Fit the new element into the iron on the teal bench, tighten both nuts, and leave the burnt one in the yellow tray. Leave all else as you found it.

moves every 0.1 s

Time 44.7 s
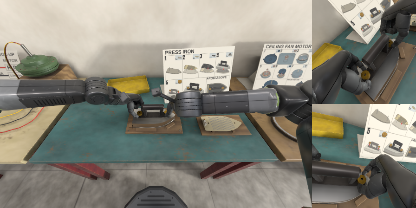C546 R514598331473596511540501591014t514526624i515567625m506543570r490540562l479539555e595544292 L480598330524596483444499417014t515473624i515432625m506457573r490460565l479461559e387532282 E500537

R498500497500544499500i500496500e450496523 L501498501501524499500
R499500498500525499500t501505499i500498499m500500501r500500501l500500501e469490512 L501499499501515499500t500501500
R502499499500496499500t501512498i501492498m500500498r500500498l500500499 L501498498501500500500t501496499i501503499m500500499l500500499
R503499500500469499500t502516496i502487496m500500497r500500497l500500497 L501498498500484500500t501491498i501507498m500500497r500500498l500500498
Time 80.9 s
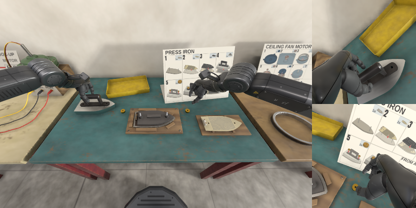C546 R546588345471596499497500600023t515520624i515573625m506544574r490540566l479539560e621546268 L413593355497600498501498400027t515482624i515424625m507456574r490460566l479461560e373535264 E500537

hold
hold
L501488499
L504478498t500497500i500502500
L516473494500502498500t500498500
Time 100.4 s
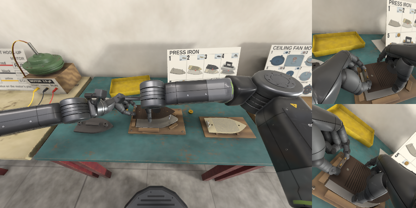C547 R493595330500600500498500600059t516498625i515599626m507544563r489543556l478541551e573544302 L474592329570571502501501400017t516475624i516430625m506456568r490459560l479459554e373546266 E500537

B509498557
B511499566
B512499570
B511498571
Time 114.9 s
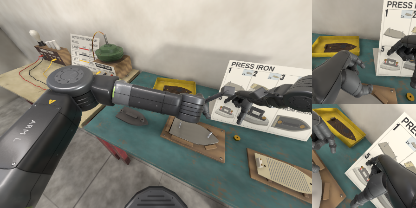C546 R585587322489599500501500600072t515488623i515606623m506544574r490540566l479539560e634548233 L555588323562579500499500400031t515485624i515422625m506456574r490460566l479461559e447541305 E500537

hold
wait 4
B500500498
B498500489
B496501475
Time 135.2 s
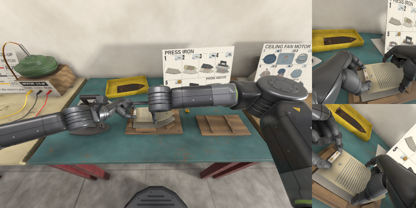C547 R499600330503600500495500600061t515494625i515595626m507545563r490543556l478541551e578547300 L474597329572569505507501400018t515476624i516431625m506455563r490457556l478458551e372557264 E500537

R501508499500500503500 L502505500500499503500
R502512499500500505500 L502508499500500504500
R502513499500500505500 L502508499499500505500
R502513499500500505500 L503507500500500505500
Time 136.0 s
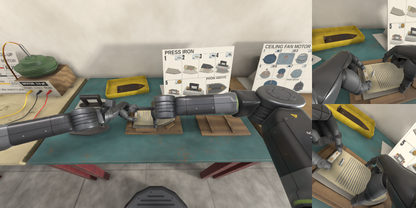C547 R499608330493600500495500600064t515492624i515597625m507545563r490543556l478541551e583553299 L474603329566575505507501400018t515476624i515432625m506455563r490457556l478458551e374558268 E500537

Rt500498500i500501501
Rt500498499i500502500
Rt500497499i500505499m500500501r500500501l500500501
Ri500507498m500499505r500498504
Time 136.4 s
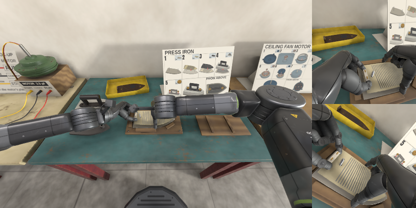C547 R499608330493600500495500600068t515490624i515601625m507545563r490543557l478541552e583553299 L474603329566575505507501400018t515476624i515431625m506455563r490457556l478458551e374558268 E500537

Rm500498507r500499503l501498505
Rm500498508r500498506l500499503
Rm500500506l501498504
Ri501500500r500500504l501499503
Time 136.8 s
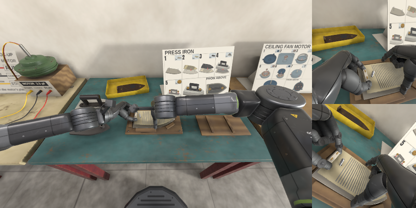C547 R499608330493600500495500600070t515489623i515605624m507543573r490540563l479539556e583553299 L475603329566575505507501400018t515476624i515431625m506455563r490457556l478458551e374558268 E500537

Rm500501502r500500502l501499503
Rr500500502
Rr500500502l500500501
Rl500500501
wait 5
L501503500e501498502
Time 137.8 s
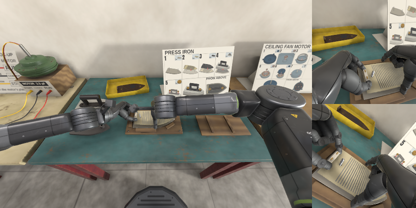C547 R499608330493600500495500600070t515489623i515605624m507544574r490541566l479539559e583553299 L475603329566575505507501400018t515476624i515431625m506455563r490457556l478458551e374558268 E500537

R501498499 L501508500
R501492499 L501511499
R501485499 L501510499
R501478499 L501506499
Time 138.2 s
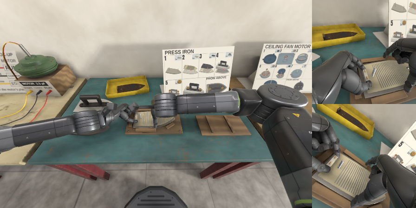C547 R499605330493600500495500600070t515489623i515605624m507544574r490541566l479539559e583552299 L474607329566575505507501400018t515476624i515431625m506455563r490457556l478458551e374559268 E500537

R501474499
R501476499
R501482499 Lt501493499i501506499
R501489500 Lt500498500i500502500
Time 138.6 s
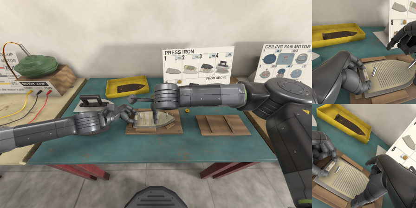C546 R499596330493600500495499600070t515489623i515605624m507544574r490541566l479539559e583547299 L474607330566575505507501400018t516476624i515431625m506455563r490457556l478458551e374560268 E500537

Lt500501500i500499500
Lt500501500
Lt500502500i500499500
Lt500503500i500498500
Lt500506500i500495500m500500501r500500501l500500501
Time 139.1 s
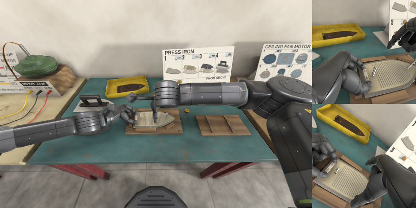C547 R499595330493600500495500600070t515489623i515605624m507544574r490541566l479539559e583546299 L474607329566575505507501400021t516478624i515429625m506455563r490457556l478458551e374560268 E500537

Lt499513500i500487500m500501505r500502504l500502504
Lt499514500i500486500m500502507r500501503l500501503
Lt498512499i500488499m500501507r500502506l501502505
Li500496500m500500506l500500503
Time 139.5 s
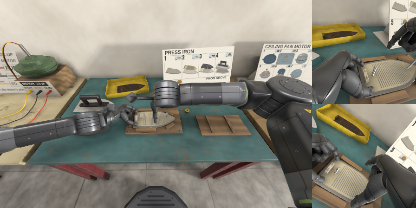C547 R499595330493600500495500600070t515489623i515605624m507544574r490541566l479539559e583546299 L474608329566575505507501400042t516492624i515414625m506457571r490459562l478460556e374560268 E500537

Li500502500r500500504l500500503
Lt500498501i500504501r500500502l500500502
Lt500495501m500500501r500500502
Li500503500r500500502
Lt501496500l501501501
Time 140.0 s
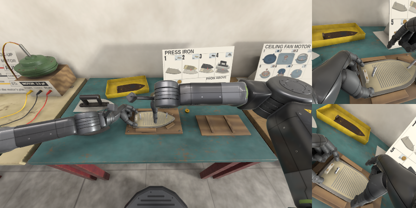C547 R499595330493600500495500600070t515489623i515605624m507544574r490541566l479539559e583546299 L474608329566575505507501400042t514493624i515415625m506457574r490460565l478460558e374560268 E500537

Lt501492500i501508500m500500498r500500499l501500499
Lt501490500i501510500m500500497r500500497l501499497
Lm500500497l501500497
Lm500500497r500500497l501500498
Lm500500497r500500497l500500498
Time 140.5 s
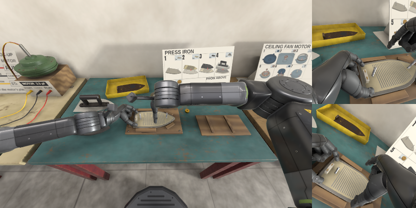C547 R499595330493600500495500600070t515489623i515605624m507544574r490541566l479539559e583546298 L474608329566575505507501400042t515493624i515415626m506457570r490460562l479460556e374560268 E500537

Lm500500497l500500498
Lm500500497r500500497l500500498
hold
Lm500500497r500499497l500499498
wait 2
Lm500499498r500499499l500499499
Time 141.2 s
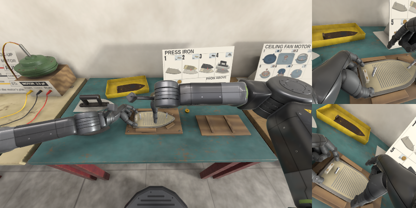C547 R499595330493600500495500600070t515489623i515605624m507544574r490541566l479539559e583546298 L474608329566575505507501400043t515493625i515415626m506456563r490458557l478459551e374560268 E500537

hold
hold
Lm500499500r499499499
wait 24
R498489498t500506501i500493501 L494490498
R492480497500499501500t500511501i500487502 L484481498
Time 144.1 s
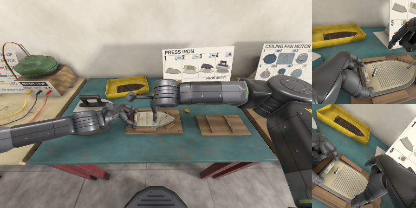C547 R498593330493600500495500600064t515493624i516600625m507544574r490541566l479539559e582546298 L473605329566575505507501400042t515492625i515416626m506455563r490458556l478458551e374559267 E500537

R475480495500497503500t500514501i500484501 L470473496500502502500
R459489493499496505500t500512500i500486500 L460473495500504505500t500491499i500508499r500499500
R449496492498495506500t500511500i500489500 L452478493501507507500t500492499i500507499
R457499493499495505500t500512500i500488500 L458487494501508507500t499501500i499502500m500502511r500502510l501503509
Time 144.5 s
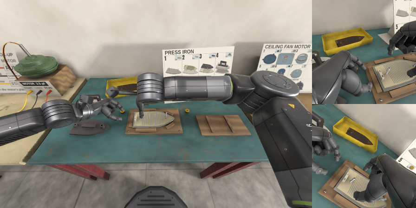C546 R481589328487599498489501599040t515509625i516582625m507544574r490541566l479539559e572544302 L455596328561580502500502400022t515479624i516429625m506455564r490457557l478459551e367551254 E500537

R478499496t500512500i500488500 L478494496t500498501i500500501
Rt500510500i500495500 L496498498500502502500t500498500i500501500l501501506
R503499499t500504500i500499500 Lt501500500i500500501
R502499499500500501500i500495499m500500499r500500499 Lt500499500i499500500
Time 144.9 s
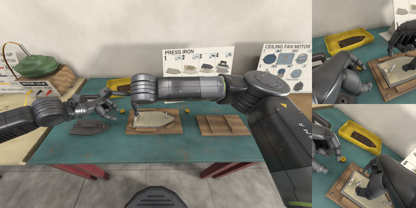C547 R478589328485599498487500599025t515519625i516574625m507544574r490541566l479539559e568545302 L452596327558581500497502400022t515479624i515428626m506457574r490459566l479461559e365550250 E500537

Rt500501500i499497500m500500501r499500500 L500499499
Ri500499500m500500501
Rt500507499i500496500m500500499r500500499l500501499
Rt500503500i500500501m499500500r501500500l500501500
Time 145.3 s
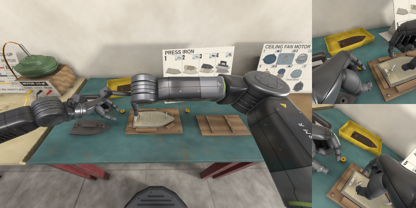C546 R478589328485599498487500599019t515523624i515569625m507544573r490540565l479539559e568545303 L452596327558581500497502400021t515478624i515428625m506457574r490459566l479461559e365550250 E500537

R498499499t500501500i500501500r500500501 L498498499500501501500
R489499497500499501500m500500501r500500501l500500501 L490497497500502502500
R477499495500497503500 L478496496501504504500
R464498493499496505500 L466494494501507507500
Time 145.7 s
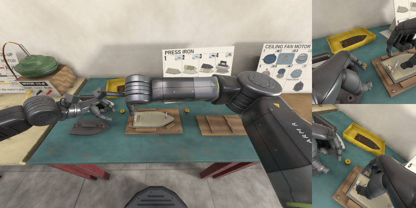C547 R471589327482598497484500599021t515522624i515572625m506544574r490540566l478539560e564545303 L445595326555584498493502400021t515478624i515428625m506457574r490459566l479461559e364550246 E500537

R455498492499495506500 L457493493501509509500
R450499492499495506500 L453492492501510509500
R448499491499495506500 L452492492501511510500
R448498491499495506500e460494496 L451493491501511511500
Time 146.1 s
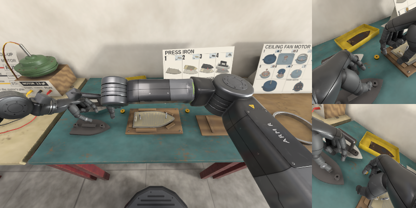C546 R450589324475597493477501597021t515522624i515572625m506544574r490540566l478539560e550547304 L425593323543590492479502402021t515478624i515428625m506457574r490459566l479461559e362549236 E500537

R450500491499495507500e461494494 L454497492501510510500
R452504492499494507500 L463509493500508508500
R456511493499495506500 L475519495500506506500
R466520496 L488523497
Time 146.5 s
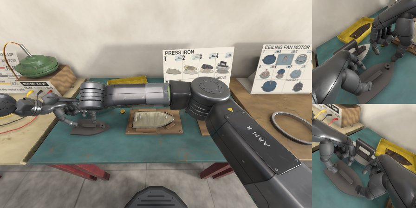C546 R430592322468594489470501595021t515522624i515572625m506544574r490540566l478539560e535548301 L411598322533594489469500405021t515478624i515428625m506457574r490459566l479461559e362549231 E500537

R476526497e476524492 L496518499
R485525498 L501509499
R492519498 L501502499
R497509499501500501500
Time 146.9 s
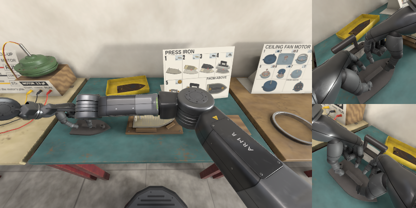C547 R424601321468594490470500595021t515522624i515572625m506544574r490540566l478539560e527555299 L411602321532594489469500405021t515478624i515428625m506457574r490459566l479461559e362550230 E500537

hold
hold
hold
R501505500500501500500 L501505500500501500500
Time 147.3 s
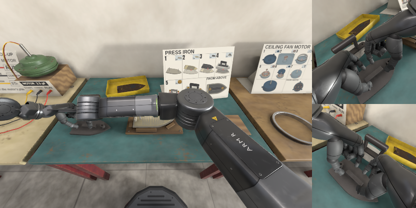C546 R424602321467594490470500595021t515522624i515572625m506544574r490540566l478539560e527556299 L410602321532594489469500405021t515478624i515428625m506457574r490459566l479461559e362550230 E500537

R501511499500502500500 L501511500500502500500
R501515499500502500500 L501515500500503500500
R501515498500502501500 L501515500501503500500
R501513498 L501513499
